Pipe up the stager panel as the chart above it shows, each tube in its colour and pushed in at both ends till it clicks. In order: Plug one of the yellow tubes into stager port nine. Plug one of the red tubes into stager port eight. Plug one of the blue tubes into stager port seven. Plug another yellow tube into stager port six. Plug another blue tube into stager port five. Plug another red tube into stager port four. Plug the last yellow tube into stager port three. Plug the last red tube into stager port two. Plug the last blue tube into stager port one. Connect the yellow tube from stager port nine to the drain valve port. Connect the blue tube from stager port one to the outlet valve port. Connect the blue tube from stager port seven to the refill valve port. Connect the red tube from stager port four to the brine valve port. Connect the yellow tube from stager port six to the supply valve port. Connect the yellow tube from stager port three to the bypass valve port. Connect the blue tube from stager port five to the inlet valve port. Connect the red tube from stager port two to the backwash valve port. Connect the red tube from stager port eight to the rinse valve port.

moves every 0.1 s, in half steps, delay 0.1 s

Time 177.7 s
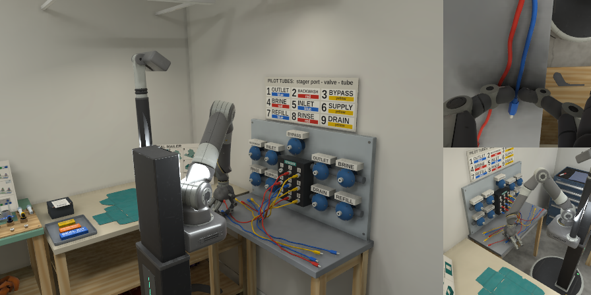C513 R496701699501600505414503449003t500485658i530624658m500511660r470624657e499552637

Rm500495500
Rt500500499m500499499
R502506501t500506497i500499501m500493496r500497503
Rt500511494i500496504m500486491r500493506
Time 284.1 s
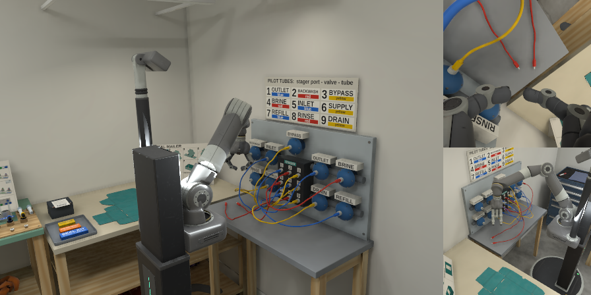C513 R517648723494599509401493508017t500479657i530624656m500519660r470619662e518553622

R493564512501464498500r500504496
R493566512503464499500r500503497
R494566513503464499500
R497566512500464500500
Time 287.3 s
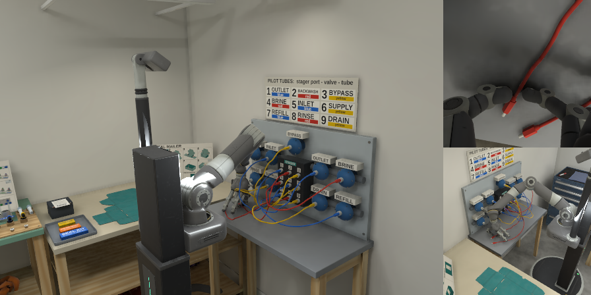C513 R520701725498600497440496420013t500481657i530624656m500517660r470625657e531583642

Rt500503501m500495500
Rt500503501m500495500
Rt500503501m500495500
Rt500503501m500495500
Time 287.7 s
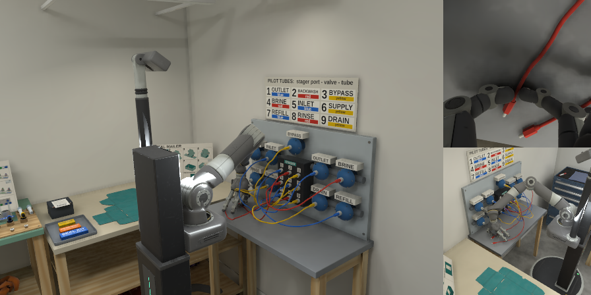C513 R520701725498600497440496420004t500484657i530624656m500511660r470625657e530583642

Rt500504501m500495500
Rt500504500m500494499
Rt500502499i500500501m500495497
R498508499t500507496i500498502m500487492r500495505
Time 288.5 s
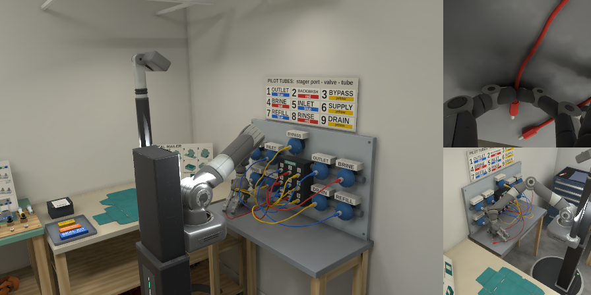C513 R519701725498600497440496420000t500487656i530620661m500506659r470620661e530583642

Rt500511494i500492506
Ri500492505r500492506
Ri500492505m500482488
R502500501i500492505r500492506
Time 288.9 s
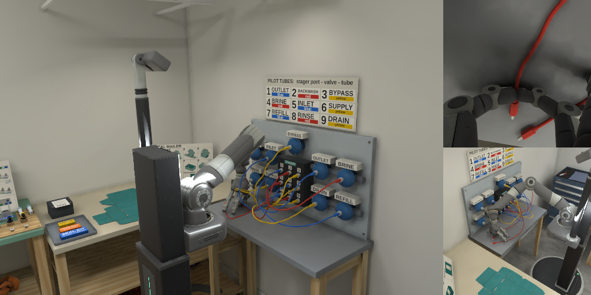C513 R519701725497600496440495420000t500487656i530613666m500506659r470617663e530583643

R500478504i500492505
R497454505501502498500t500511494i500492505r500492505
R487446502503512499500i500492505r500492505
R478450501502524501500i500491504r500492505
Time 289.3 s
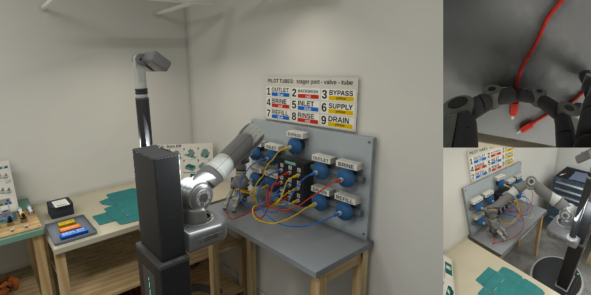C513 R519696726497600496439495421000t500488657i530605671m500506659r470610668e529581642

R474458496502532501500i500492504m500481488r500492505
R470462491501536503500r500493504
R467462484501538503500i500497501r500496502
R464462478503538502500t500512493i500498501
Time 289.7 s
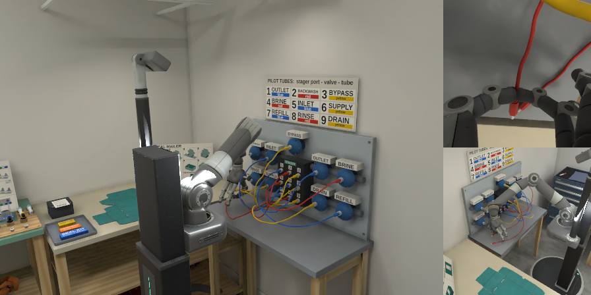C513 R512685724495600499420495440000t500488657i530596676m500506659r470600674e526570637

R464462475503536502500r500498501
R465462473502536501500r500498501e486462473
R465464476501536503500
R468462480501536503500
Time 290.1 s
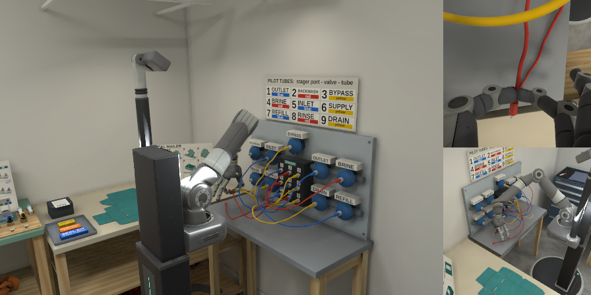C513 R504677719495600503406496465000t500488657i530594676m500506659r470598675e522561630

R474458481502536501500r500499500
R477456484502536501500
R478456486502536501500r500499500
R480454487502536501500r500498501
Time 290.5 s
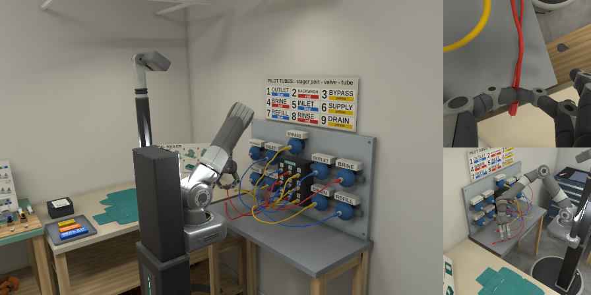C513 R499669716495600506401495490000t500488657i530594676m500506659r470597676e517554625

R484452488502538501500
R489450491500538500500
R493446496500536500500
R502440501500536500500
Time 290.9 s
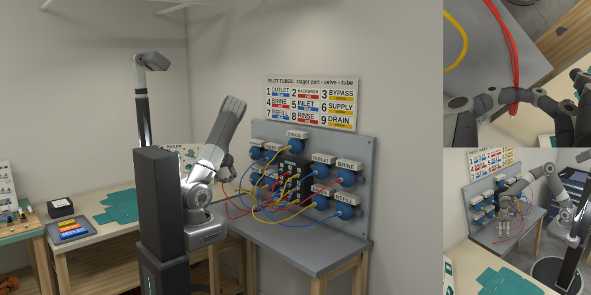C513 R495658713497600509402495519000t500488657i530594676m500506659r470595676e509546619

R516432505499536497500
R529426511498536496500
R539426517496536495500
R545428523496536495500
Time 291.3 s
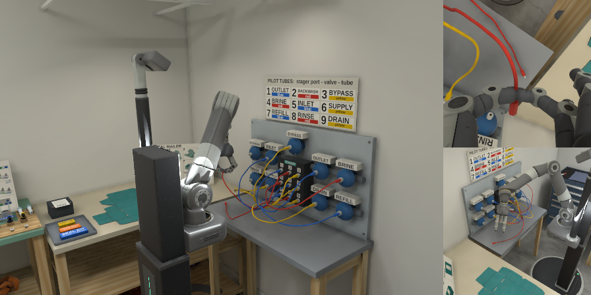C513 R499641715502600509413497549000t500488657i530594676m500506659r470595677e501540615

R549438531497538498500
R552448537497538498500
R560462547498534499500
R562472552500530500500
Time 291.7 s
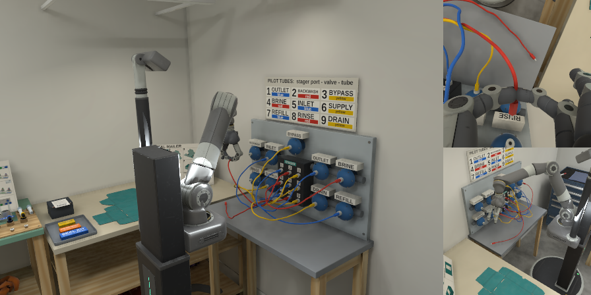C513 R511627722506600505431500572000t500488657i530594676m500506659r470595677e502544622

R554488545500520500500
R542500535499508497500
R522502518
R507500504501500498500
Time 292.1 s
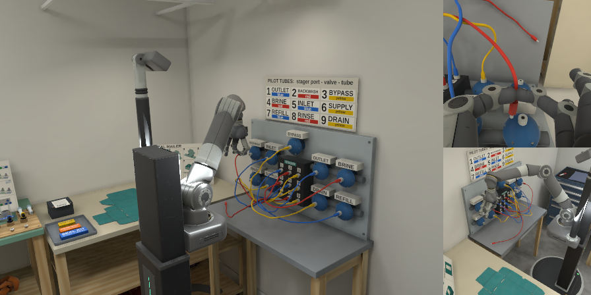C513 R522625731506600504440501580000t500488657i530594676m500506659r470595677e505550630

R501498498
hold
hold
hold
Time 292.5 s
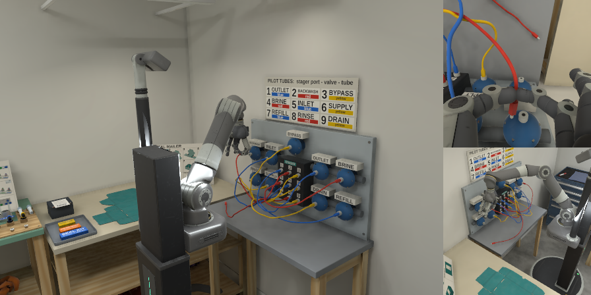C513 R522625731507600504440501580000t500488657i530594676m500506659r470595677e505550630

hold
R499508513
R498518527
R498522529
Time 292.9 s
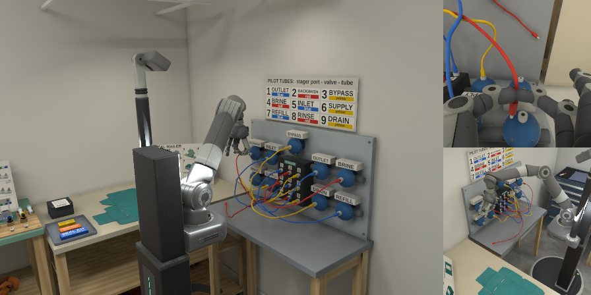C513 R522626733507600505440500580000t500488657i530594676m500506659r470595677e506552633

R499516525
R499510516
R500508512
R502508508
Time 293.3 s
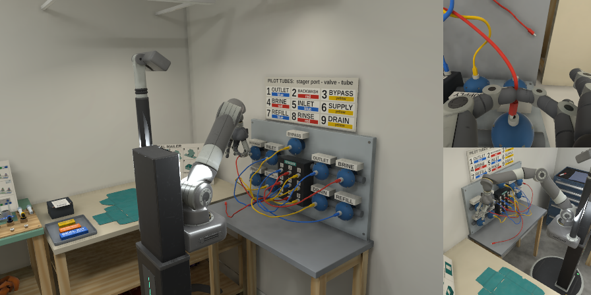C513 R522630738507600504440501580000t500488657i530594676m500506659r470595677e506556637

R506506506
R509506505
R509504505
R512498503
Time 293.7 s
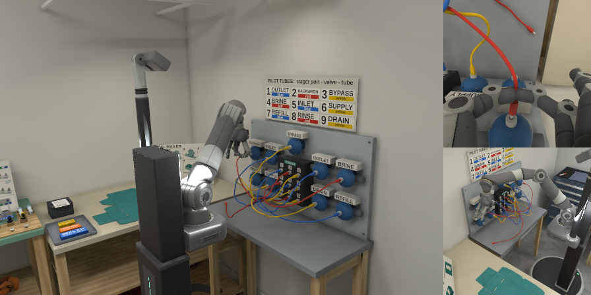C513 R523632739507600504440501580000t500488657i530594676m500506659r470595677e507557638

R513490501
R515490502
R517496506
R520502510
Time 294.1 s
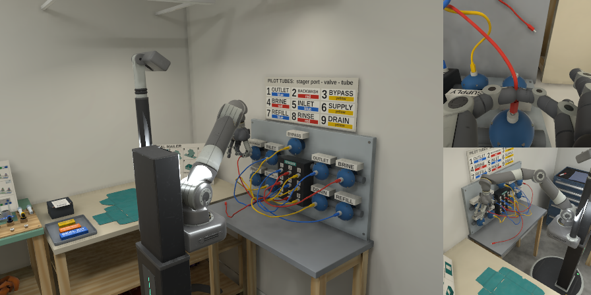C513 R524630740507600505440500580000t500488657i530594676m500506659r470595677e507557639

R521502511
R523500512
R525502513
R524504510
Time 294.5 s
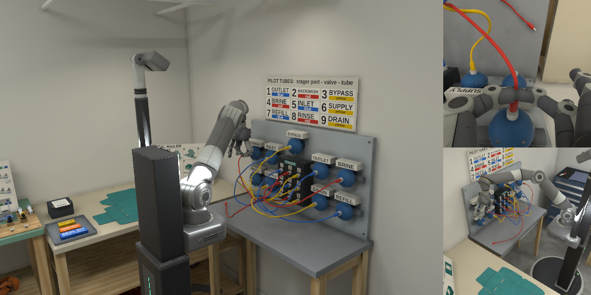C513 R525630741506600504440500580000t500488657i530594676m500506659r470595677e507559641

hold
hold
hold
R506500499500500500500t500510494i500503499m500483489r500503498
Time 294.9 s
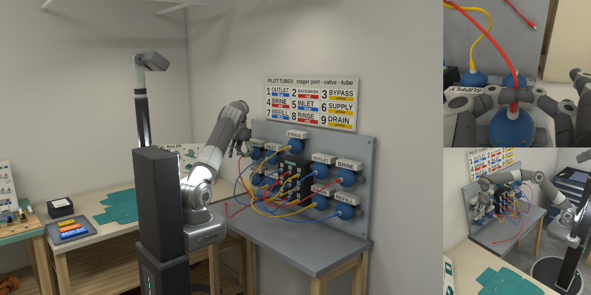C513 R526631741507600505440500580000t500488657i530594676m500506659r470595677e508560641

R497498493t500503497i500515492m500494495r500514492e505492489
R497498493t500495500i500522487m500507499r500520489e505498491
Rt500492501i500525484m500512501r500522487
Rt500492501i500518487m500512500r500517488
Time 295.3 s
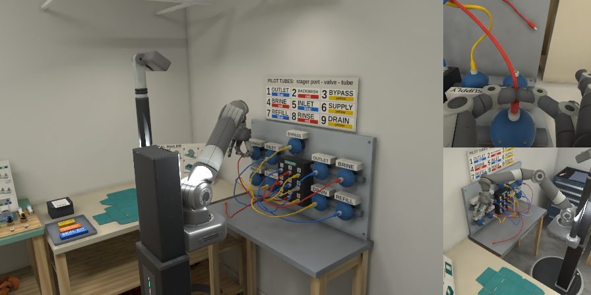C513 R526631740507600505441500580002t500485657i530610668m500510660r470611668e508558639

R499500502i500510492m500508501r500508493
Rt500498500m500503500r500505496
R498500499i500502498r500504496
R498496499m500499500
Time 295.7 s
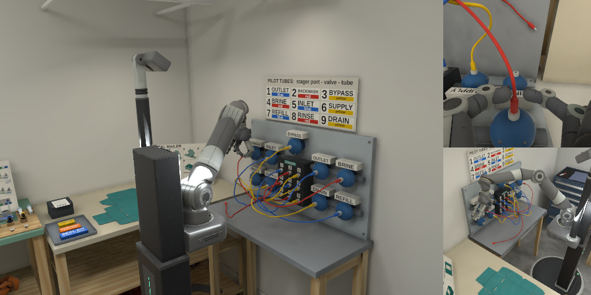C513 R526631740507600505440500580017t500479658i530624658m500519660r470622659e508559639

R494476494
R487456490
R480454487
R472468492500496500500
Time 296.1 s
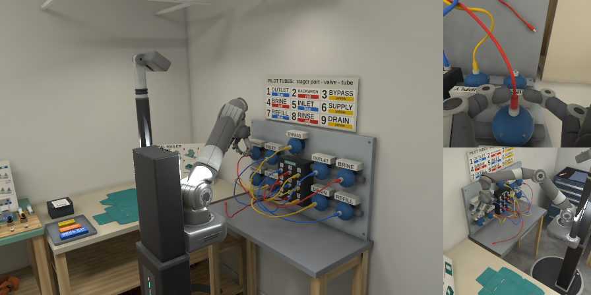C513 R523624739507600505440500580016t500479657i530625657m500518660r470624657e506556637

R457498497499490497500
R443526500499486497500
R434550504499482497500
R433566506502478497500
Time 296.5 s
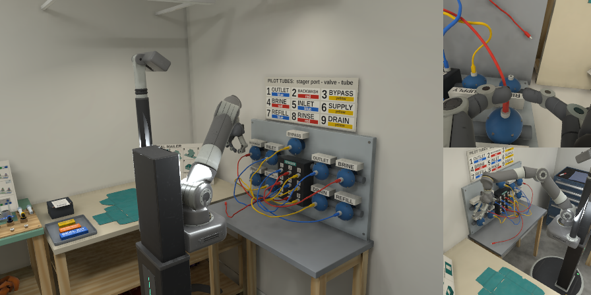C513 R513626738508600505434501575016t500479658i530625657m500518660r470625657e503553636

R439576504502476497500
R448580501503474499500
R459588498504474500500e520510503
R473592495506474501500
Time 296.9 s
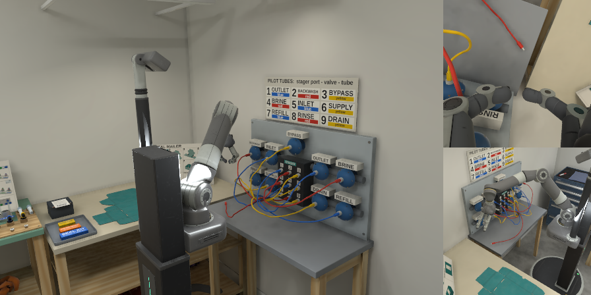C513 R500643739509599508421502561016t500479658i530625657m500518660r470625657e503555638

R486594492505474503500
R495596490506474506500
R502596489506474506500
R507588488504476505500
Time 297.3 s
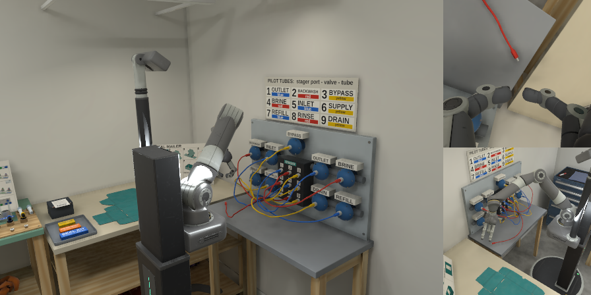C513 R497662738505599512411499546016t500479658i530625657m500518660r470625657e508558639

R505568489504480505500
R504548493505486503500
R503524495
hold
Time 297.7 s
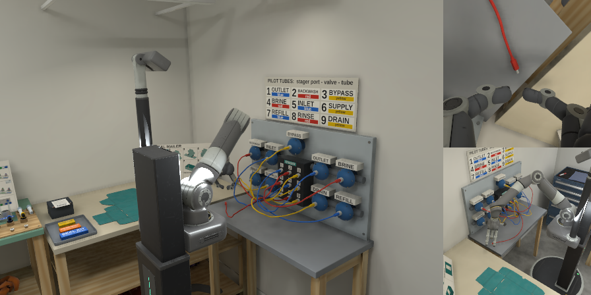C513 R498679736500599516405495531016t500479658i530625657m500518660r470625657e515564640

hold
hold
R501518491494498501500
R501540479492494502500
